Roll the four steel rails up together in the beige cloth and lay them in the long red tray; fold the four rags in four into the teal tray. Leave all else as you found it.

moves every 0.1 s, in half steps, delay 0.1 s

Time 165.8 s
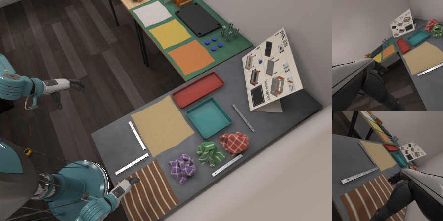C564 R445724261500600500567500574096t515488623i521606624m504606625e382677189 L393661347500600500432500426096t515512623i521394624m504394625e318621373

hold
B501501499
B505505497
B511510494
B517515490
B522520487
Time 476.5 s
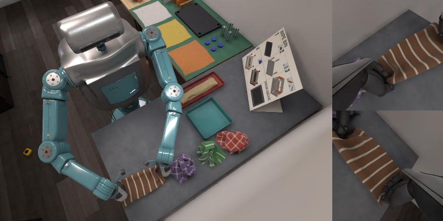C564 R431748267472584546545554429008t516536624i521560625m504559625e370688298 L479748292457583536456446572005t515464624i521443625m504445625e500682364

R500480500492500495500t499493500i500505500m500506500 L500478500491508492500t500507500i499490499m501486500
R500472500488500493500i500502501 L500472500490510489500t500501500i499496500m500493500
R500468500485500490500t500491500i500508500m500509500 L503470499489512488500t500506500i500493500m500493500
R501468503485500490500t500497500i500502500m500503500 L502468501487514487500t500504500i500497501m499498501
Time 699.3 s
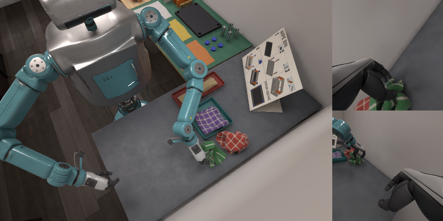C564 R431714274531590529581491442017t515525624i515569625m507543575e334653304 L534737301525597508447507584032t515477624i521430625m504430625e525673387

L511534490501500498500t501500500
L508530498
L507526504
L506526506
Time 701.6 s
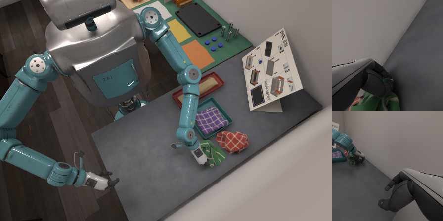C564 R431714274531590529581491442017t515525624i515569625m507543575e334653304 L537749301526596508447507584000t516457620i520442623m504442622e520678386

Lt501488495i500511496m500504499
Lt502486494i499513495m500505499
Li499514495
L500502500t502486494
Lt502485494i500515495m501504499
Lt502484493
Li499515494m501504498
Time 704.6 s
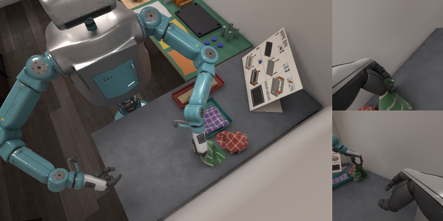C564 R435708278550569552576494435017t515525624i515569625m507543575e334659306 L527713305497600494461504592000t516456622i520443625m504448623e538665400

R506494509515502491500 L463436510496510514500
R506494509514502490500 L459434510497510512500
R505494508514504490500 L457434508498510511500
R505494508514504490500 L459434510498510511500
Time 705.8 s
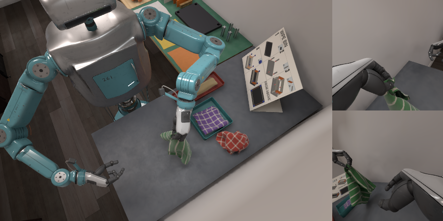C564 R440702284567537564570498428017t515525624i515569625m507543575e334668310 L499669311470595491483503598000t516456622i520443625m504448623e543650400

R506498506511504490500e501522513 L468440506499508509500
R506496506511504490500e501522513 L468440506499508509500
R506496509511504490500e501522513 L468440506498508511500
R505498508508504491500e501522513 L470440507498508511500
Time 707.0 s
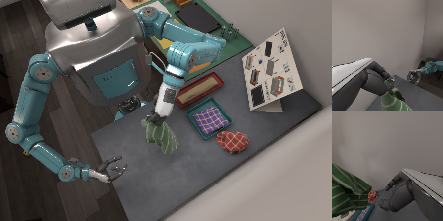C564 R443700287576513564564500424017t515525624i515569625m507543575e335680318 L482638315453588495496504600000t516456622i520443625m504448623e540638391

hold
hold
hold
hold
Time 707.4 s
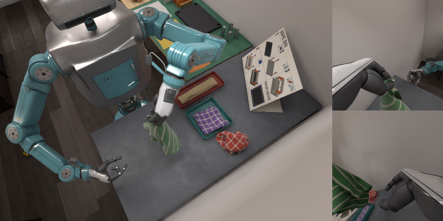C564 R443700287576513564564500424017t515525624i515569625m507543575e335680317 L482638315453588495496504600000t516456622i520443625m504448623e540638391

hold
hold
hold
hold
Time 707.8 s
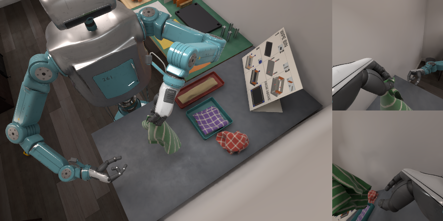C564 R443700287576514564564500424017t515525624i515569625m507543575e335680317 L482638315453588495496504600000t516456622i520443625m504448623e540638391

hold
hold
hold
hold
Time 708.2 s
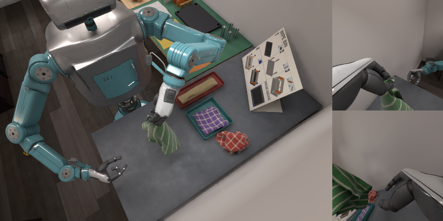C564 R443700287576514564564500424017t515525624i515569625m507543575e335680317 L482638315453588495496504600000t516456622i520443625m504448623e540638391

hold
hold
hold
hold
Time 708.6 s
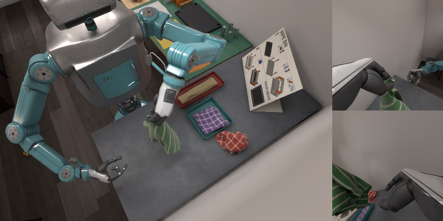C564 R443700287576514564564500424017t515525624i515569625m507543575e335680317 L482638315453588495496504600000t516456622i520443625m504448623e540638391

hold
hold
hold
hold
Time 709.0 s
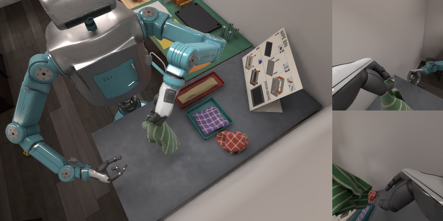C564 R443700287576514564564500424017t515525624i515569625m507543575e335680317 L482638315453588495496504600000t516456622i520443625m504448623e540638391

hold
hold
hold
hold
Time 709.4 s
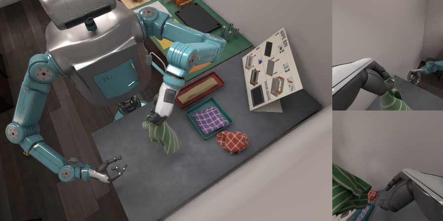C564 R443700287576514564564500424017t515525624i515569625m507543575e335680317 L482638315453588495496504600000t516456622i520443625m504448623e540638391

hold
hold
hold
hold
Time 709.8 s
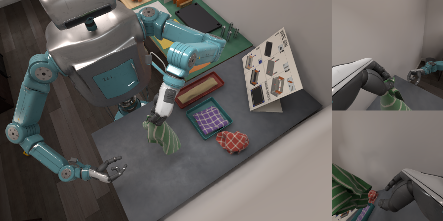C564 R443700287576514564564500424017t515525624i515569625m507543575e335680317 L482638315453588495496504600000t516456622i520443625m504448623e540638391

hold
hold
hold
hold
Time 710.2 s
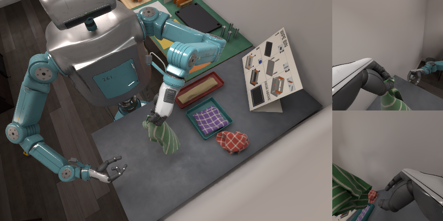C564 R443700287576514564564500424017t515525624i515569625m507543575e335680317 L482638315453588495496504600000t516456622i520443625m504448623e540638391

hold
hold
hold
hold
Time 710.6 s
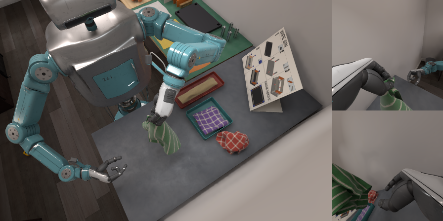C564 R443700287576514564564500424017t515525624i515569625m507543575e335680317 L482638315453588495496504600000t516456622i520443625m504448623e540638391

hold
hold
hold
hold
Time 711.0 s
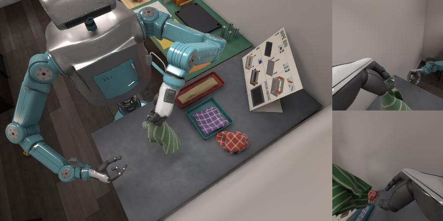C564 R443700287576514564564500424017t515525624i515569625m507543575e335680317 L482638315453588495496504600000t516456622i520443625m504448623e540638391

hold
hold
hold
hold
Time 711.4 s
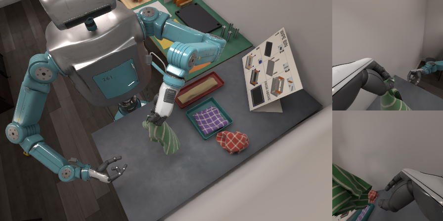C564 R443700287576514564564500424017t515525624i515569625m507543575e335680317 L482638315453588495496504600000t516456622i520443625m504448623e540638391

hold
hold
hold
hold
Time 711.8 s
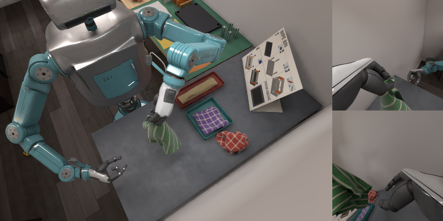C564 R443700287576514564564500424017t515525624i515569625m507543575e335680317 L482638315453588495496504600000t516456622i520443625m504448623e540638391

R507496516501512498500
R511492531502526497500t500501500e473520540
R509490539503532495500e472528553
R510490537503532495500i500499500e478528554
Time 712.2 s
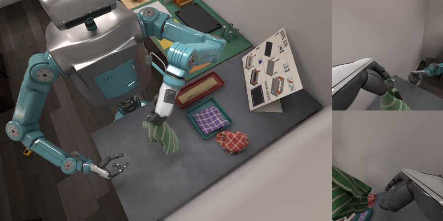C564 R445699291583512554555500416016t515525624i515569625m507543575e333681321 L482638315453588495496504600000t516456622i520443625m504448623e540638391

R511490535501532494500
R511490535501532494500
R513490536503530495500t500505499i500496499m500500499
R517488537503530495500t500501500i500499500
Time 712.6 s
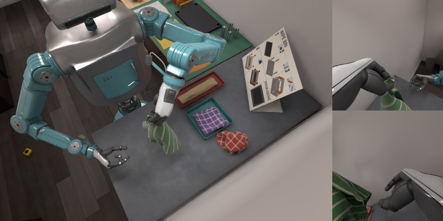C564 R448696299595507531531499405014t515526624i516568625m507543575e329688334 L482638315453588495496504600000t516456622i520443625m504448623e540638391

R522488537501532494500t500503499i500497499e515536536
R527490536501532494500t500499500i499500500m499500500e529544540
R533490535501532494500t500502500i500498500e544550546
R535490534501530494500t500499501i500500501
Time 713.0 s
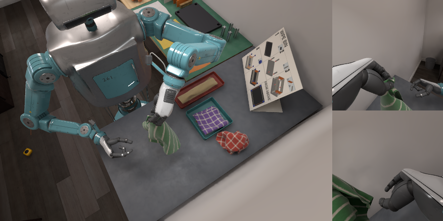C564 R452694305599503511511500401012t515528624i515566625m506543574e332694340 L482638315453588495496504600000t516456622i520443625m504448623e540638391

R538490531500526496500t500502500i500498500
R537492523500522496500t500499500i500501500
R535494515499514497500 L500500500
R533498507500508500500
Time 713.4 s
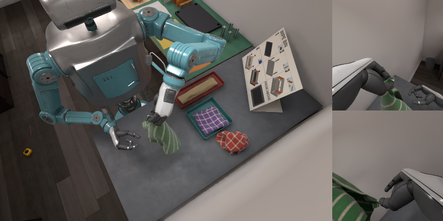C564 R461692310600500491491500400012t515528624i516566625m506543574e347705352 L482638315454588495496504600000t516456622i520443625m504448623e540638391

R532498501
R530500497
R518500497
hold
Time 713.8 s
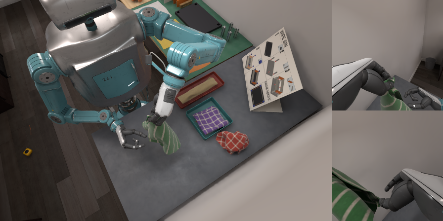C564 R467692310599500490490500401012t515528624i516566625m506543574e353707351 L482638315454588495496504600000t516456622i520443625m504448623e540638391

hold
hold
hold
R510502499t500502500i500498500
R517502499t500506499i500495499m500500498
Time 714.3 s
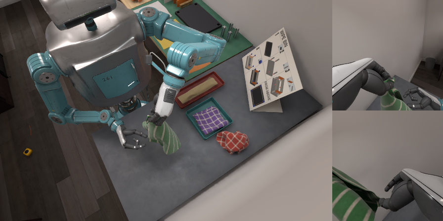C564 R467692310599500490490500401012t515528624i516566625m506543574e353707351 L482638315453588495496504600000t516456622i520443625m504448623e540638391

R520500498t500501500i500499500m501500500
R520500498t500505499i500495499m500500499
R518502497t500499500i500501500m500500501
R517500499t501506499i501494499m500500499
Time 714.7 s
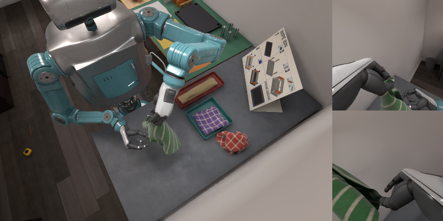C564 R472692309599500490490500401006t515532623i516562625m506543573e358708351 L482638315454588495496504600000t516456622i520443625m504448623e540638391

R516500501t500499501i500501501m500500501
R513500499t500502501i500498501
R508500498t500500501i499500500
R503500499t501512496i501488496m500500498
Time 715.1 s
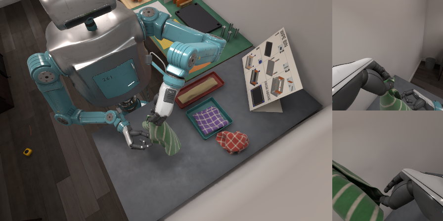C564 R475692309599500490490500401005t515533624i516562626m506543574e361709350 L482638315454588495496504600000t516456622i520443625m504448623e540638391

Rt500503499i500497499m500501500
Rt500507498i501493498m500500498
Rt499497502i499503502m500500502
Rt500501500i500499500m500500501
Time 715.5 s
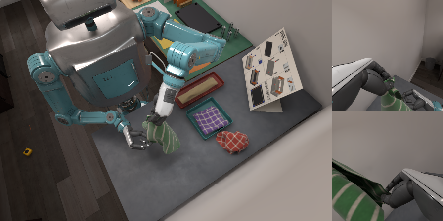C564 R475692309599500490490500401000t516539623i516555623m506544573e361709350 L482638315453588495496504600000t516456622i520443625m504448623e540638391

Rt501511496i502490496m500500498
Rt503522491i504479491
Rt502521491i504480491m500500497
Rm500500497
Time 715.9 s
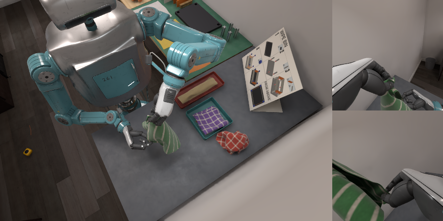C564 R475692309599500490490500401000t516540623i516554624m506544571e361709350 L482638315453588495496504600000t516456622i520443625m504448623e540638391

Rm500500497
Rt502521491m500500497
Ri504480491m500500497
Rm500500497
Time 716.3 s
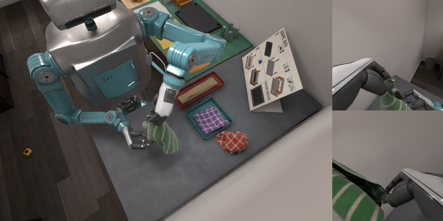C564 R475692309599500490490500401000t516540623i516554624m506544567e361709350 L482638315453588495496504600000t516456622i520443625m504448623e540638391

Rt502522490m500500497
Ri504479490m500500497
hold
Rm500501498
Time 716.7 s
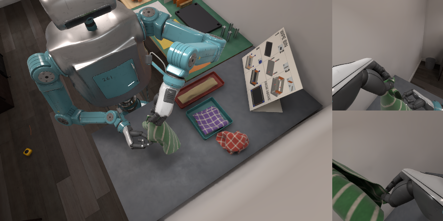C564 R475692309599500490490500401000t516540623i517554624m507544564e361709350 L482638315453588495496504600000t516456622i520443625m504448623e540638391

hold
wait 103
R498494496500486500500 L507502504502498501500
R496490491500472500500 L514502508502496501500
R493488489499466502500 L518504509499496502500
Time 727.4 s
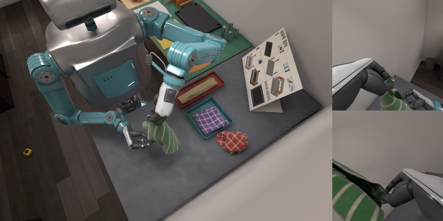C564 R475691309600500497497500400000t516540623i517554624m507545563e357706344 L483638316453588495495503600000t516456622i520443625m504448623e540638392

R493486489499466502500 L518504509499496502500
R495486490499466502500 L518502509502496501500
R495486490499466502500 L518502509502496501500
R493486489499466502500e476440426 L518504509501496503500
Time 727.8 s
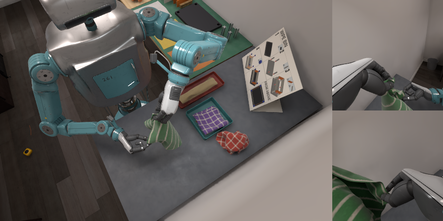C564 R474689308598501519519499402000t516540623i517554624m507545563e352699331 L487639317453588494493503600000t516456622i520443625m504448623e542639395

R495488490499466502500e481438429 L518504509501496503500
R496488488499466502500e487440438 L516504508502496501500
R496488488499466502500e495446447 L516504508502496501500
R495486490499466502500 L517504511500496500500
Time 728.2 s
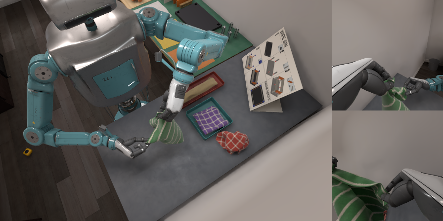C564 R472686306589502545545499411000t516540623i517554624m507545563e347684314 L491640319452587493489502599000t516456622i520443625m504448623e544640399

R496486491499468502500 L517504511499496502500
R495480492496472507500e504454463 L518504509501496503500
R494474494493478512500e502442459 L518506509502496501500
R493466496487486518500e497416451 L520510510502494501500
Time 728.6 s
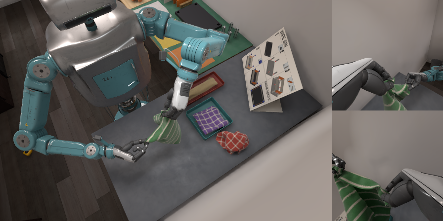C564 R471682305577506564564499423000t515540623i517554624m507545563e348674306 L495641321451587491486502599000t516456622i520443625m504448623e545641403

R494460499482492522500e497392448 L519512512500494500500
R494460499480496521500e498380454 L517512511500496500500
R494462499481498519500e506376464 L515512510501496503500
R496462500481498519500e510372473 L514512508501496503500
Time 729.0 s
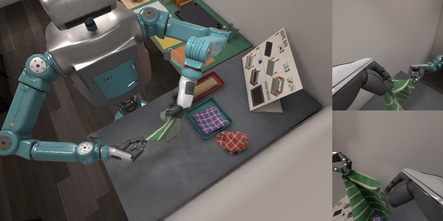C564 R469675305571525566568499427000t515540623i517554624m507545563e348650297 L498643323451586490482501598000t516456622i520443625m504448623e547643407

R496462500481500519500 L515510510500496500500
R494464499481500519500 L516512508500496500500
R494460499479498522500 L518512509500494500500
R494458499478498524500 L519514512502494501500
